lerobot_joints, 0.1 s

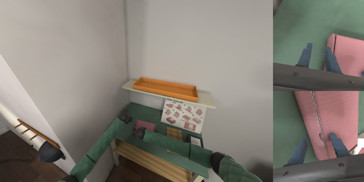R joints 43 26 -78 97 11 -81 -3, 753 -22 66, 57 -14 -81, 78 -19 59, 55. L joints 21 18 -29 97 15 -67 18, 855 129 144, 63 -15 -77, -24 -97 0, 30. Torso joints 924. Base. Camera 155 7 908, 86 6 -51, 7 -100 0
{"right_j1.pos": 42.8, "right_j2.pos": 25.6, "right_j3.pos": -77.8, "right_j4.pos": 96.6, "right_j5.pos": 10.6, "right_j6.pos": -81.1, "right_j7.pos": -3.1, "right_grip.pos": 50, "left_j1.pos": 21.1, "left_j2.pos": 18.3, "left_j3.pos": -28.7, "left_j4.pos": 96.9, "left_j5.pos": 14.6, "left_j6.pos": -67.5, "left_j7.pos": 17.6, "left_grip.pos": 27, "t1.pos": 924.3, "forward.pos": 0.0, "left.pos": 0.0, "turn_left.pos": 0.0}

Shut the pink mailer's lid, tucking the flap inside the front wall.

{"right_j1.pos": 42.8, "right_j2.pos": 25.6, "right_j3.pos": -77.8, "right_j4.pos": 96.4, "right_j5.pos": 10.7, "right_j6.pos": -80.8, "right_j7.pos": -3.2, "right_grip.pos": 50, "left_j1.pos": 21.1, "left_j2.pos": 18.3, "left_j3.pos": -28.7, "left_j4.pos": 96.9, "left_j5.pos": 14.6, "left_j6.pos": -67.4, "left_j7.pos": 17.6, "left_grip.pos": 27, "t1.pos": 924.3, "forward.pos": 0.1, "left.pos": 0.0, "turn_left.pos": 0.0}
